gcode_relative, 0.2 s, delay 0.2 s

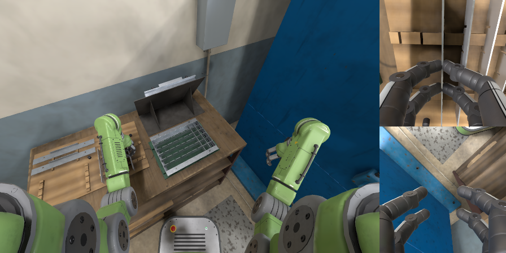R 384 -410 107, 0 0 -100, 22 97 0, 40, tips 18 -28 146, 18 28 147, -18 28 147, -18 -28 147. L 463 340 41, 0 0 -100, -44 90 0, 0, tips 19 4 146, 18 -7 146, -18 -6 146, -18 5 146. Base. Head 0 53. Camera 97 9 768, 60 0 -80, 0 -100 1

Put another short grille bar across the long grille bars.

T1 G91 G1 X0.0 Y0.0 Z0.0 A0.0 B0.0 C0.0 S40.1
T2 G91 G1 X0.5 Y-1.9 Z25.0
